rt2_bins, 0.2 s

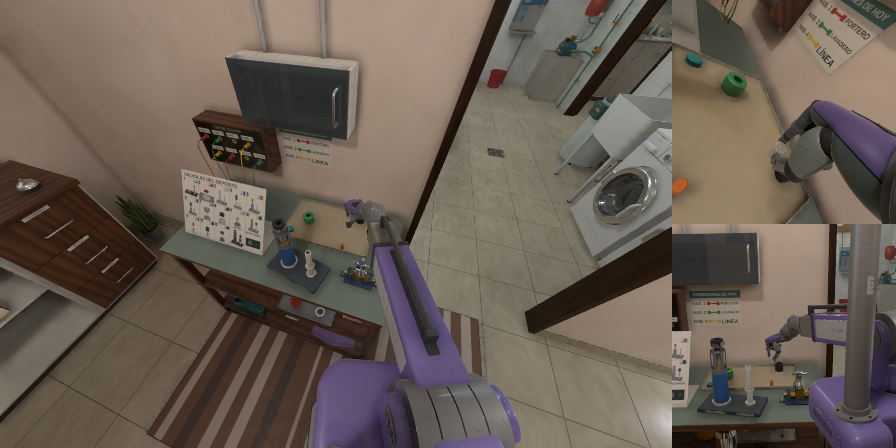R 727 161 110, 21 4 -98, 84 51 20, 1, tips 15 32 122, 16 63 122, 7 33 77, -8 30 70, -17 31 62. Base. Head 4 49. Camera 34 177 864, 65 4 -76, 7 -100 0

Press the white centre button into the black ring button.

0 121 154 151 134 114 132 255 128 128 128 128 128 128 128 128 128 128 128 128 128 128 128 128 128 128 128 128
